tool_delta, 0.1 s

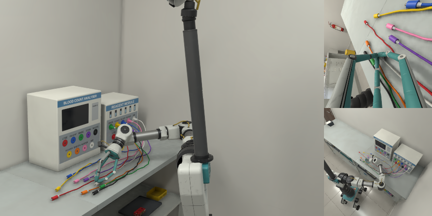R -266 737 1542, -35 60 -72, 26 80 55, 0, tips 0 -5 198, 6 1 199, -6 0 199. Base. Camera 1660, 1 23 97, 100 -6 0

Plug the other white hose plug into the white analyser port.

R500501486499500500514t500486500i509508500m492510500 B500500500
